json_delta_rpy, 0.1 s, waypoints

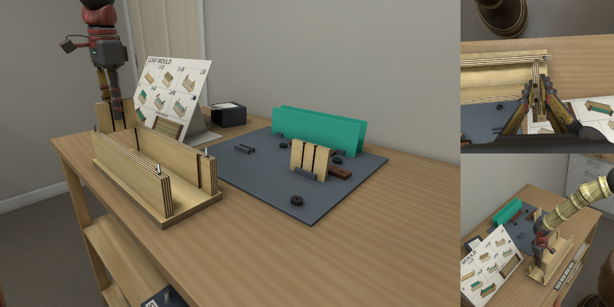R 498 303 151, 0 7 -100, -3 100 7, 11. Base. Camera 284 -418 325, 59 70 -40, 76 -65 -1

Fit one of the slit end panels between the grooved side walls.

{"arm": {"position": {"x": 0.0, "y": 4.6, "z": -33.1}, "rotation": {"roll": -2.6, "pitch": -0.2, "yaw": 0.0}, "grip": 0.00}}
